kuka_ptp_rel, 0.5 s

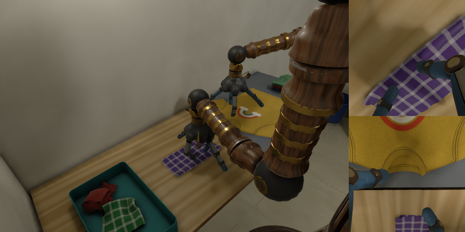R joints 55 55 -111 101 50 -79 -78, 576 -194 123, 1 0 -100, -70 71 -1, 88, tips 0 -53 179, 146 0 157, 0 54 179, -146 0 157. L joints 4 -2 -20 99 -1 -97 -74, 504 108 50, 0 0 -100, 1 100 0, 51, tips 0 35 179, 146 0 157, 0 -35 179, -142 0 161. Torso joints 598. Base. Camera -43 625 778, 67 -48 -57, -63 -78 -8

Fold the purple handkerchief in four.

R: GRIP(88.1)
L: PTP_REL {A1 -0.01, A2 -0.48, A3 0.09, A4 -0.97, A5 -0.16, A6 1.42, A7 -0.08}
L: GRIP(48.6)
L: SET_middle({middle_x 0.0, middle_y 0.8, middle_z -1.0})
L: SET_ring({ring_x -2.1, ring_y 0.0, ring_z -2.1})
